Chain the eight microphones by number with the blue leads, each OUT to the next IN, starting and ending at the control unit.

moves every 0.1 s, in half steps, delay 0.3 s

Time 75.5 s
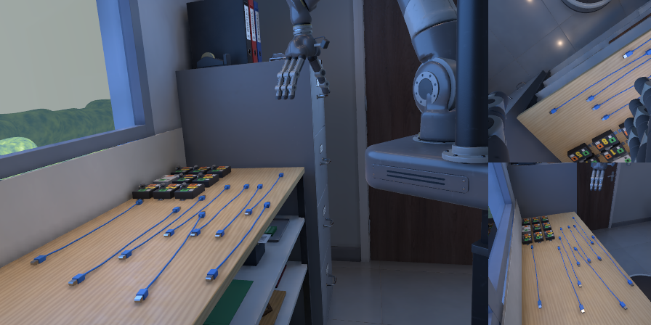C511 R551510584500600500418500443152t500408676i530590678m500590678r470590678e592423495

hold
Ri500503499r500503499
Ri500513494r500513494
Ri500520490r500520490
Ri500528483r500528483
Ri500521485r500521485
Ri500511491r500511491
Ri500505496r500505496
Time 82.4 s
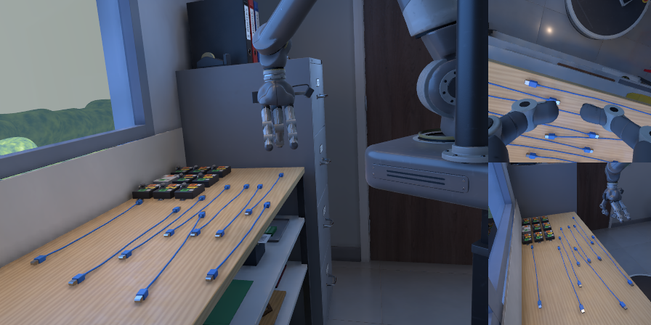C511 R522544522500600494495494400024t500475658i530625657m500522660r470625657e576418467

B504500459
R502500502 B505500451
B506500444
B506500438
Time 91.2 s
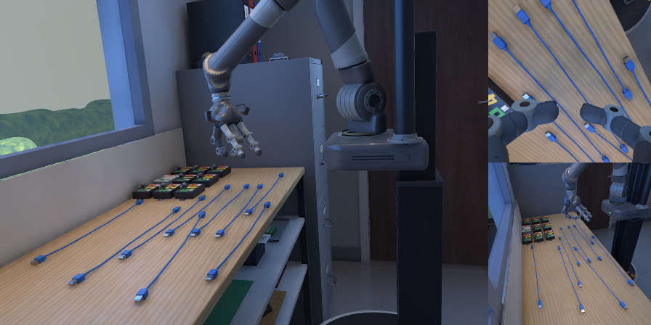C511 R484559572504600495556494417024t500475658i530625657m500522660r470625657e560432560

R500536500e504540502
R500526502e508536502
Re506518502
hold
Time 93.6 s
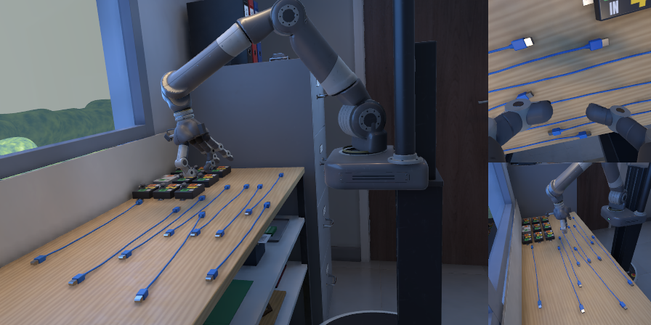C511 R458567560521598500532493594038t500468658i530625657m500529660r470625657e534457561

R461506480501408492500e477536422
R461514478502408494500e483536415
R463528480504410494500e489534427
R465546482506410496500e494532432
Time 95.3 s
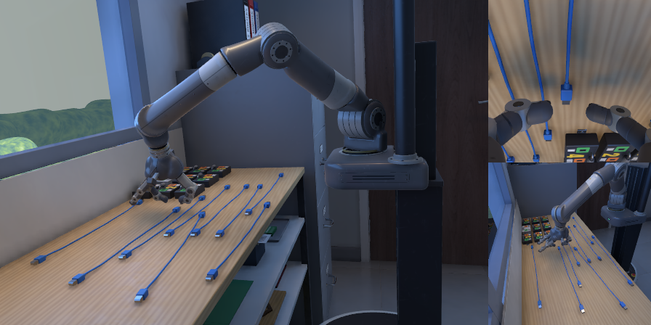C511 R438586552505594535405494530038t500468658i530625657m500529660r470625657e524477527

R500532500t500502500m500495500e496526476
R500524502m500495500e497520480
R502514502t500503500m500495500e499512484
Rt500503500m500495500e501506492
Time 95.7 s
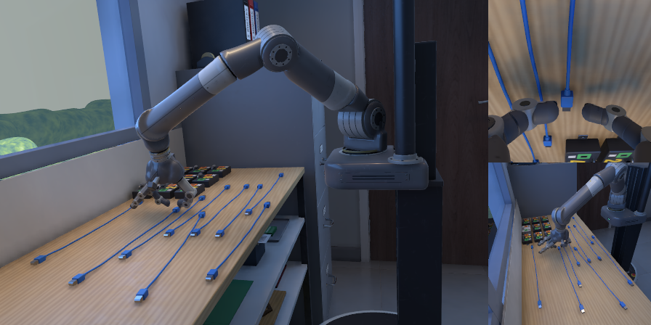C511 R439590551505594535405494530024t500476658i530625657m500523660r470625657e523481523

R500504500t500503500m500495500
Rt500504500m500495500
Rm500495500
Rt500503498i500499501m500493496r500499501
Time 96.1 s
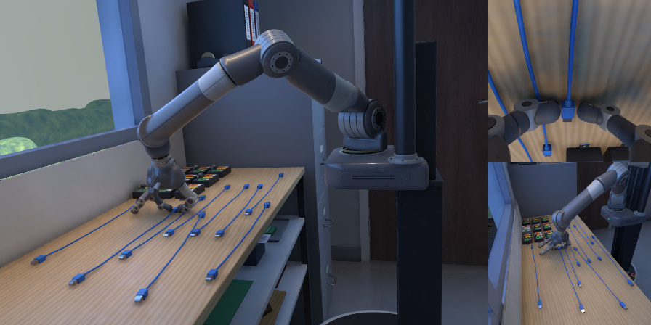C511 R439593552505594534405494530015t500478658i530625657m500516660r470625657e523483521

Rt500512493i500495504m500479487r500495504
Rt500520488i500493506m500468477r500493506
Rt500522487i500493506m500467475r500493506
Ri500492506m500467475r500492506
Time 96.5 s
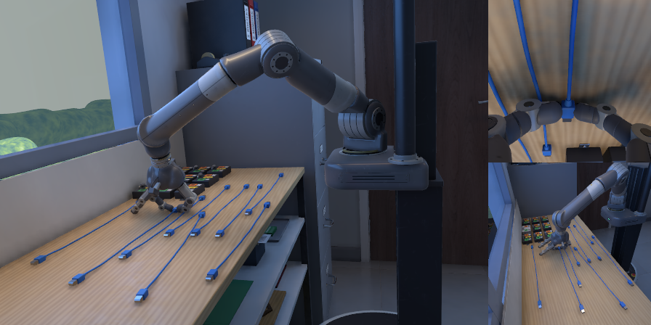C511 R439593552505594534405494530010t500480657i530622659m500513659r470622660e523483521

Rt500522487i500492506r500492506
R502500500i500492506r500492506
R502494500i500492506m500466474r500492505
R502484502498506498500r500493504e502502494
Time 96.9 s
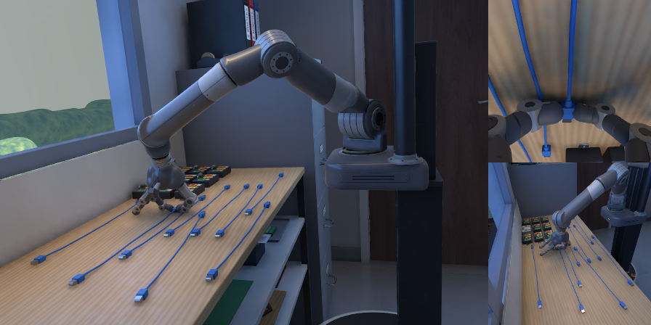C511 R438593552504594534405493530009t500481657i530619662m500513660r470613667e523483521

R500472506496516500500i500492506e500504494
R499468510494532502500t500520488i500492505m500468477r500493504
R501470518492556503500t500517491i500492505m500473482r500491504
R500474524490574505500t500514493i500492505m500477486r500491504
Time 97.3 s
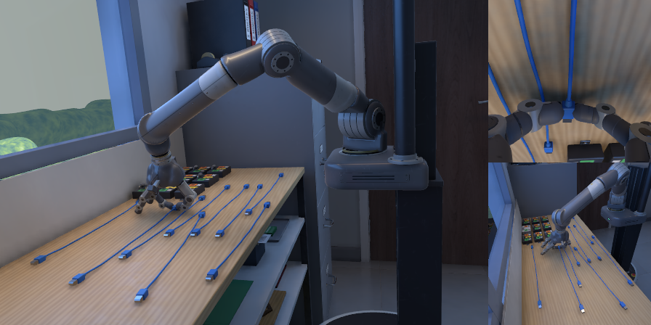C511 R439589552506594533407493535009t500481657i530612667m500513660r470605672e524483520

R502480526487584509500t500515492i500492505m500475485r500494503
R502482528489590513500t500517490m500472481r500495502
R502480528491592513500t500519488i500497501m500469478r500498501
R502480528493592516500t500521487i500500499m500467475
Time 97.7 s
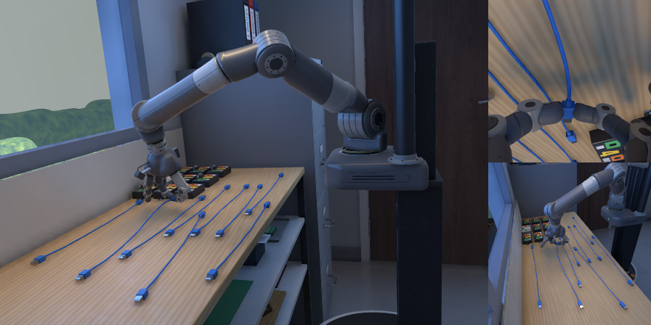C511 R439584556515597520437493578009t500481657i530602673m500513660r470595676e520482526

R504480528497592516500t500522486i500500499m500466474
R504482526499590516500i500497501r500501499
R500482524503590516500i500495502
R502482526507590516500
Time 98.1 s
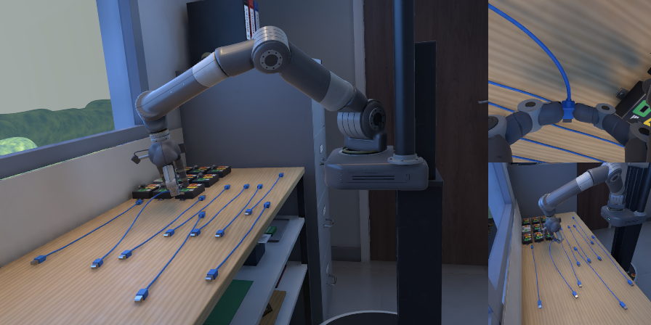C511 R440580562512599506505494600009t500481657i530599674m500514660r470594677e521478531

R502482526511590515500
R502482526515584515500
R502486526523574517500
R502492526533562518500e520534429
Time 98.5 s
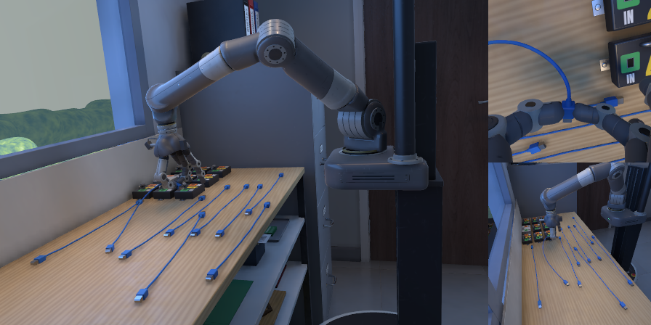C511 R440576568502600505568495573009t500481657i530594676m500514660r470594676e525475528

R502498528543548519500e519556413
R500500530549538517500e518576407
R502500532555534513500e510596412
R500500532558532510500e499614424
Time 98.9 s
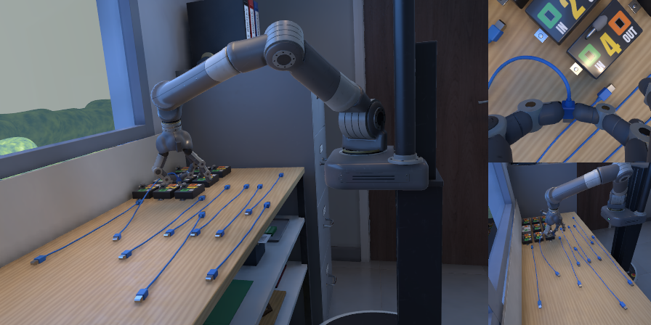C511 R440574575496594533596495527009t500481657i530594676m500514660r470594676e529482514

R500502530558532506500e488626443
R500502532558532502500
R502502534560532498500
R502504534556532496500
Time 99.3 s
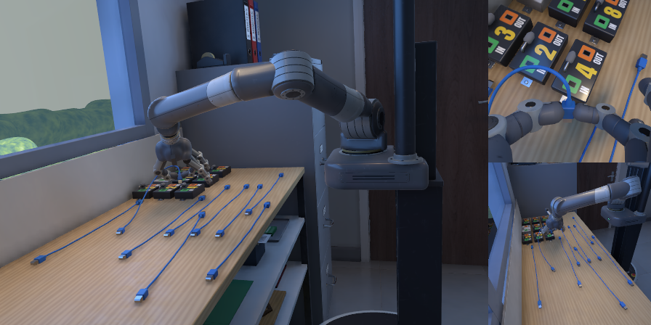C511 R441573582502576565600496502009t500481657i530594676m500514660r470594676e529504498

R500508528549528493500
R500510524537522492500
R501510516522514493500
R501508508512506497500t500520488i500499501m500468477r500499501
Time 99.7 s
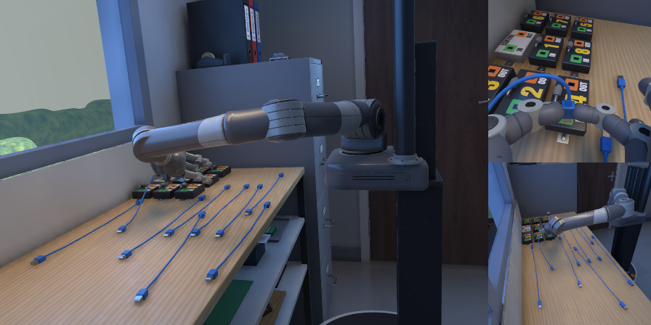C511 R441572589521544587597497477009t500481657i530594676m500514660r470594676e520530500

Rt500517491i500494502m500472482r500494502
Rt500514493i500492503m500477486r500492503
R500500502500502500500t500511495i500495502m500482490r500495502
Ri500501500r500501500
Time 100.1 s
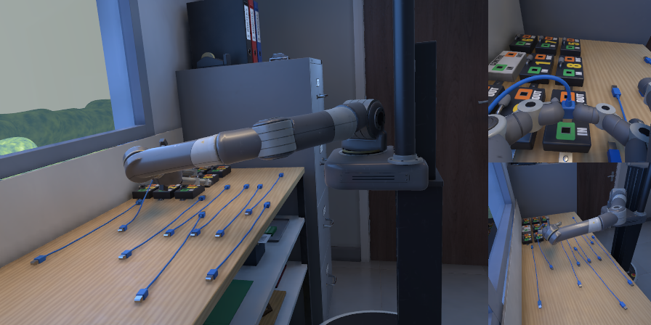C511 R442574591528534590596498471009t500481657i530593677m500514660r470593677e517537504

R500500500i500504498r500504499
Ri500505498m500481489r500505498
hold
hold
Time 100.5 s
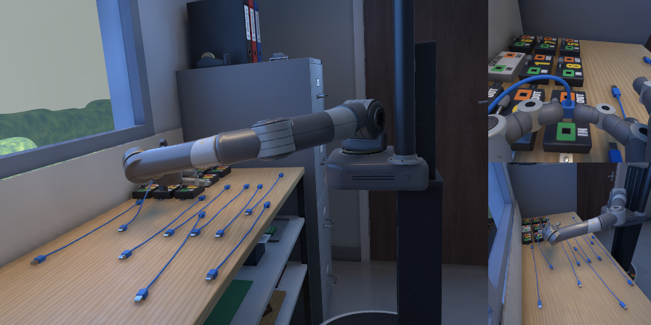C511 R442574592529533590595498470009t500481658i530590678m500514660r470590678e516537505

R500508500498500500500
R500518500
R500526502498502500500
R500532502
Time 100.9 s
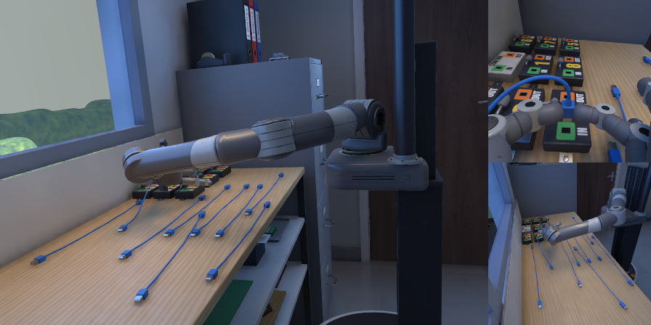C511 R442575591529534589595497470009t500481658i530593677m500514660r470593677e516537505

R500528500
R500522500
R500516500
R500514502t500512494i500501499m500480489r500501500
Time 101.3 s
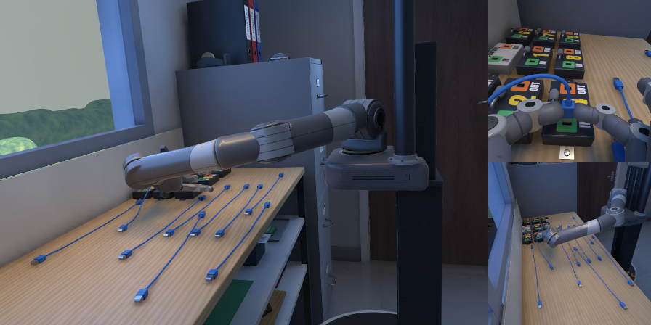C511 R442581591530535589595497469009t500481658i530593677m500514660r470593677e515539506

Rt500514492m500477485
Rt500517490m500473482
Rt500519489i500501500m500470479
R500506500t500520488m500468477
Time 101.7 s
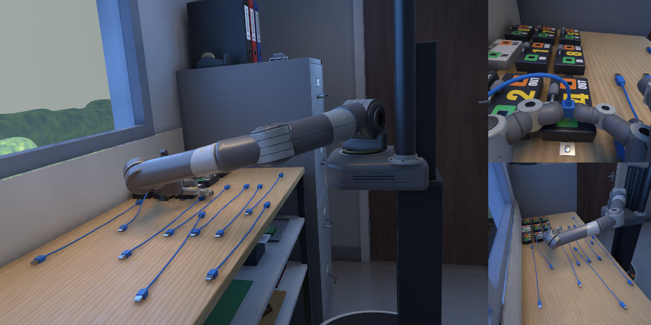C511 R442583591530534589595497469009t500481658i530594676m500514660r470594676e515541506

R500500500t500522486m500465473
hold
hold
hold
Rt500521487m500466475
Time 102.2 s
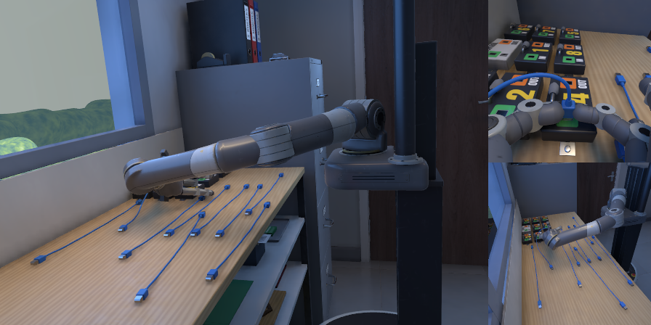C511 R442583591530535589595497469009t500481657i530595676m500514660r470594677e515540506

R500504500t500511495m500482490
R500506500496500500500t500499500m500499500
R500506500496500502500t500498500m500501500
R502506502496500502500t500497500m500502500
Rt500497500m500503500
R500500502496500502500t500494500i500510495m500507499r500510495
R500498502490500503500t500494500i500517491r500517491
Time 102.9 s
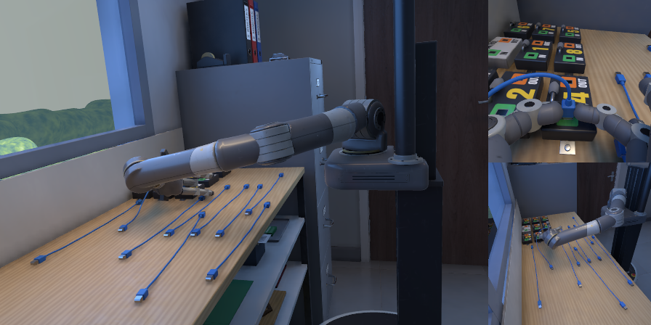C511 R442583591530537588595497469014t500479658i530595676m500516661r470594677e515540506

R500498502484500505500t500498500i500517490r500517490
R502496502471502508500t500501500i500516489r500516489
R502496502459502511500i500514490r500514489
R502496504451502515500i500511492r500511491
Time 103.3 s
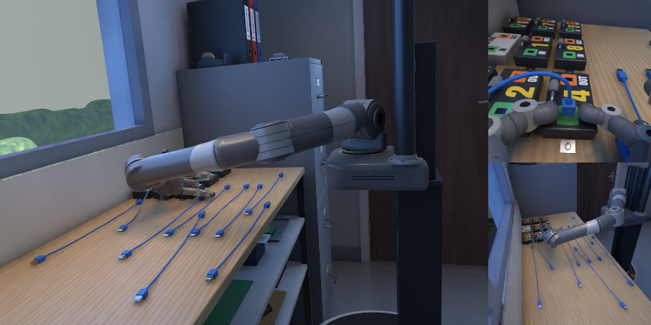C511 R442584592529542586595497469024t500474658i530607670m500522660r470607671e515536506

R502496504445502517500i500506495
R502494504443502516500
R502496504443502516500i500502498r500502499
R502496504443502516500
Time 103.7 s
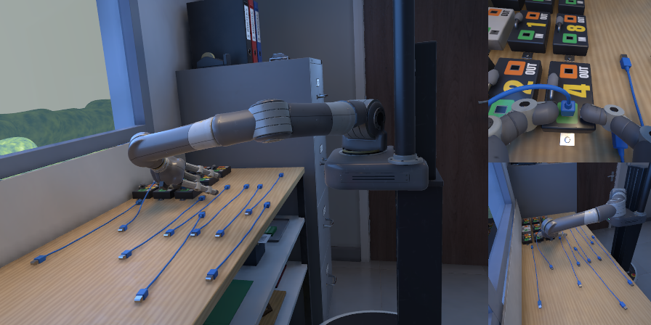C511 R442584592525569568595496469024t500475658i530624658m500523660r470622659e515517509

R502498502443502516500
R502498502447502515500
R502498502453502513500
R500498502465500510500
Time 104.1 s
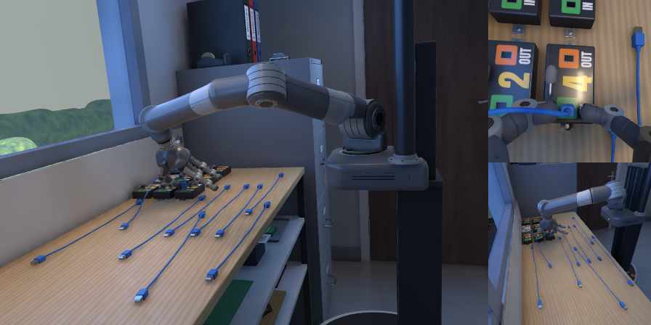C511 R442584591514594531595496469024t500475658i530622659m500523660r470625657e515496522

R500498502478500505500
R500500500488500501500
hold
hold
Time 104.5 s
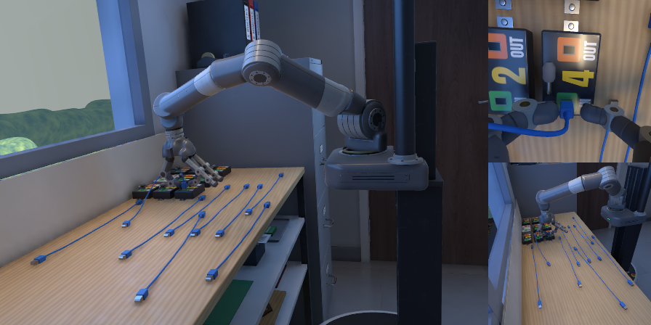C511 R442584591506600502595495470024t500475658i530623659m500523660r470625657e514486534

hold
hold
R500498502
R500496502
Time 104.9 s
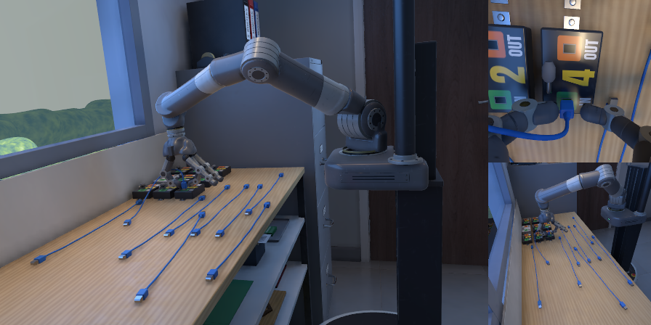C511 R442583591505600498595494470024t500475658i530623659m500523660r470625657e514486535

hold
hold
hold
Rt500505500i500502498m500495500
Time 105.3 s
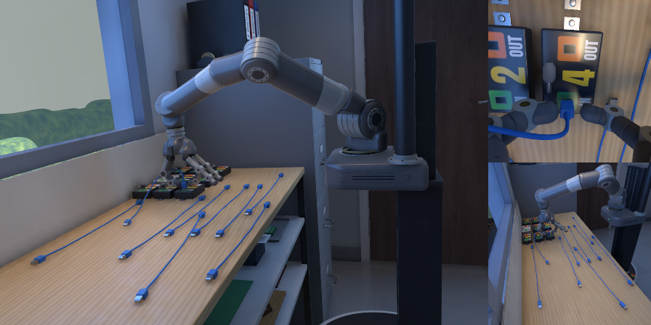C511 R442583591505600498595494470024t500475658i530623659m500523660r470625657e514486535

hold
Rm500495500
Rt500498500m500495500
Rm500495500
Rm500495500
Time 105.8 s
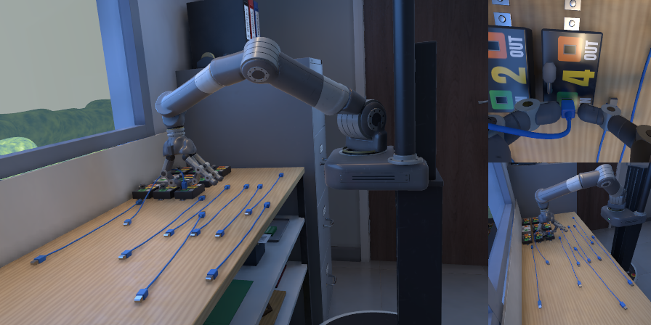C511 R442583591505600498595494470015t500479658i530622660m500518660r470625657e514486535

Rt500505498i500502498m500493496r500499501
Rt500516493i500499501m500480487r500496503
Rt500524486i500496504m500469476r500493506
R500498500t500525485i500493506m500466473r500493506
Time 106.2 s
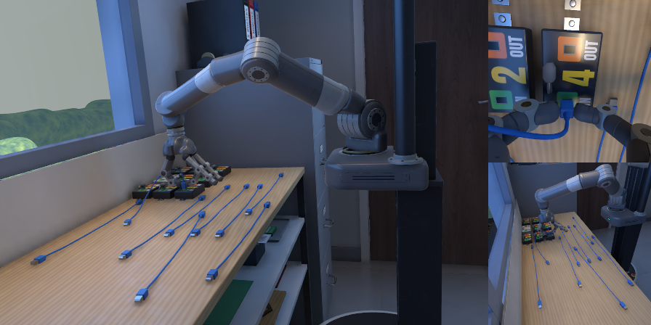C511 R442583591505600498595494470013t500477658i530622660m500513660r470625657e514486535

R502496500i500492506r500492506
R502492500t500524485i500492506m500465473r500492506
R502484500t500524484i500493505m500464472r500492506
R502472502t500525484i500494504r500492505
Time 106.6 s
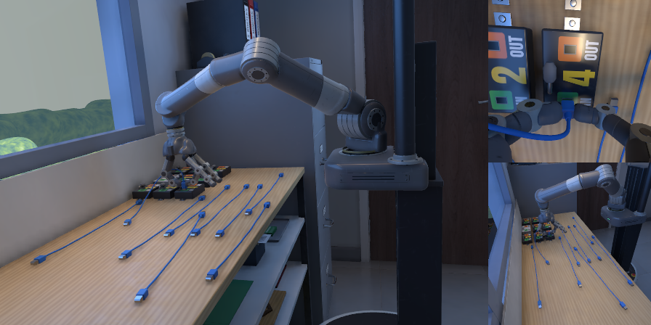C511 R442583591505600498595494470009t500481657i530615665m500513659r470617664e514486535

R503458508
R507448520
R512444539i500497502m500463471r500494503
R516448557r500493504
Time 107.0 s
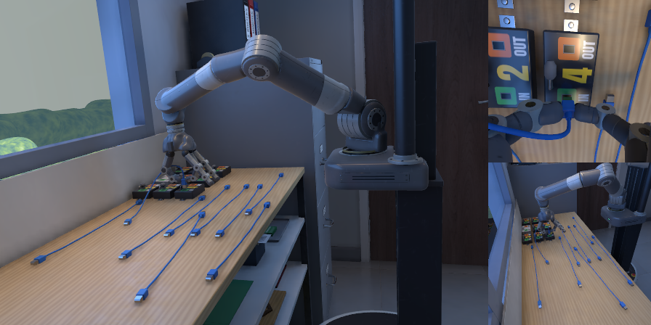C511 R442577592505600498595495470009t500481658i530607671m500514660r470606671e515483536

R521464573500500498500
R527480588500500496500r500495502
R528498594i500501499
R526514590500500498500
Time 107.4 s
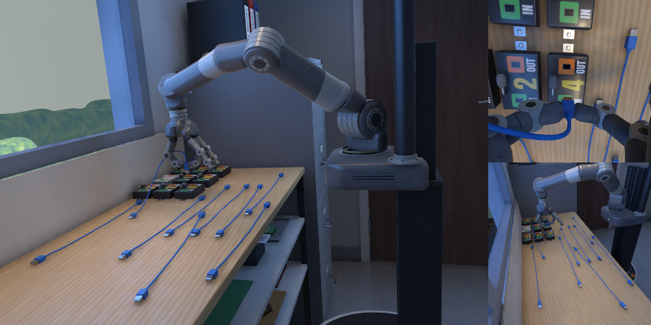C511 R447566606506600498595494470009t500482658i530605672m500514660r470599675e516478543

R522526571500500498500i500500499r500498501
R515534551i500497501e479524523
R508532531i500495502
R505524514i500494503
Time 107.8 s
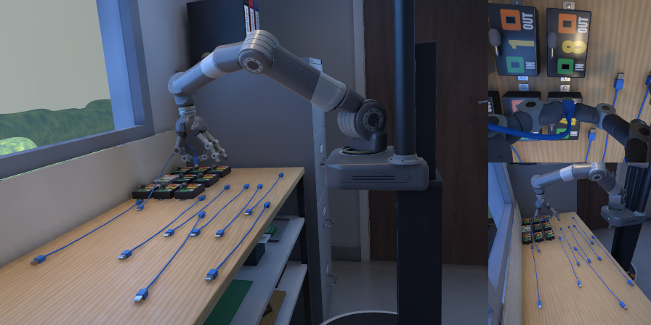C511 R452569623508600498595492470009t500482658i530605672m500514660r470596676e512480553

R502514504i500494503
Ri500494503
hold
hold
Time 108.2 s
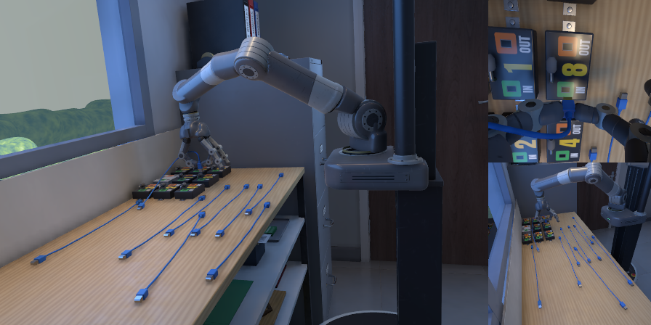C511 R453574627508600498595492470009t500482658i530598675m500514660r470595676e510483555

R500508500
R500518502
R500526502
R500528502
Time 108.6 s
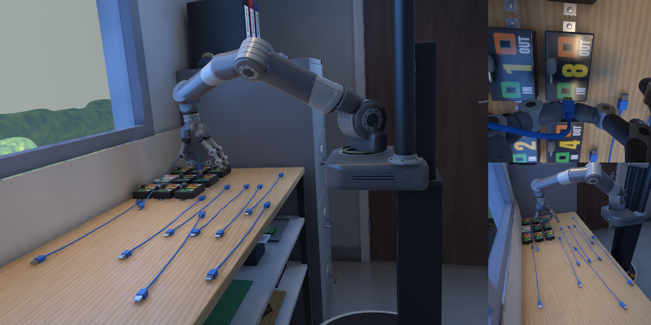C511 R453575627508600498595492470009t500482658i530595677m500514660r470595676e510484555

R500526500
R500520500
R500512500
R500508500
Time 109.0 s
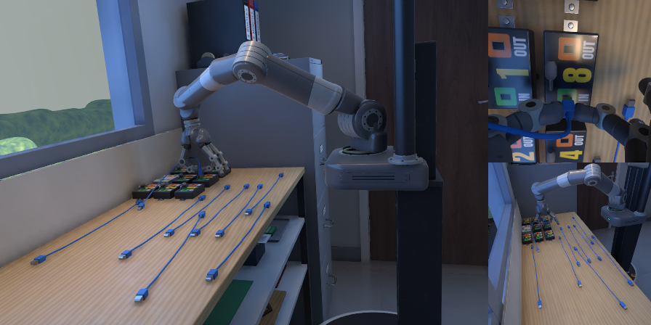C511 R453581627508600498595492470009t500482658i530595677m500514660r470595676e508486555

R500508500
hold
hold
R500510500
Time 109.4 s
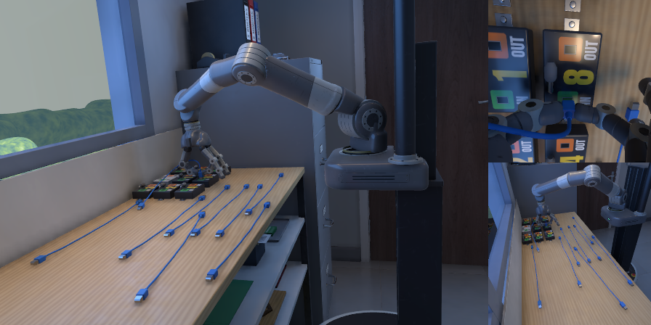C511 R453582627508600498595492470009t500482657i530595677m500514660r470595676e508487555

R500514500
R500518502
R500522500
R500528500
R500530500
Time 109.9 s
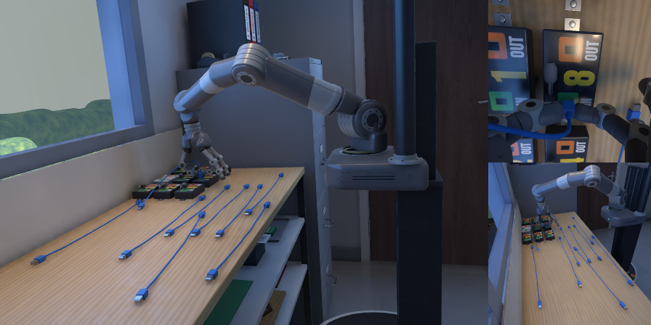C511 R453584627508600499595492470009t500482657i530595677m500514660r470595676e507488555

R500526500
R500528500
hold
hold
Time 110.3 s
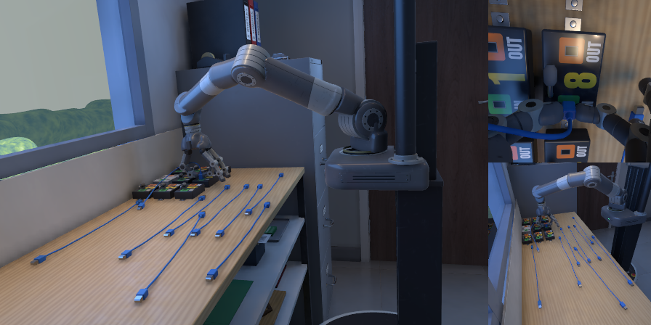C511 R453585627507600499595493470009t500482657i530595677m500515659r470595676e507488555

hold
R502516500t500521488i500503498m500466476r500503499
R502508500t500508495i500514492m500483489r500514492
R500506500t500492502i500524485m500506499r500520489
R500504500t500487502i500521487m500515501r500525483
R500496500t500485502i500514490m500517502r500515489
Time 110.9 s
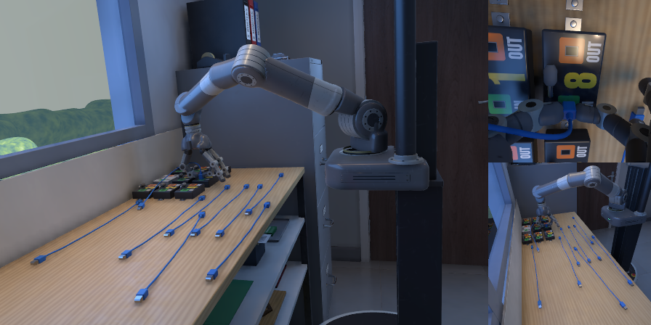C511 R453585627507600499595493470009t500482657i530596676m500514659r470597676e507488554

R500486500i500509493r500506495
R500470498t500496500i500506495m500504500r500505496
R496458496498500500500
R489444487m500499500
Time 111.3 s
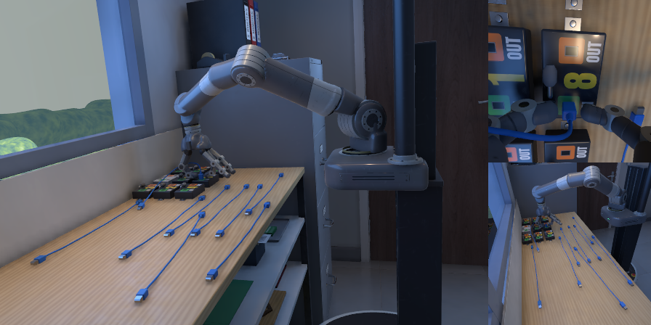C511 R453585627508600498595492470035t500470658i530620661m500528660r470620661e507488555

R481434477496498502500
R469438456492496503500
R456450441490496503500
R445472426488494503500
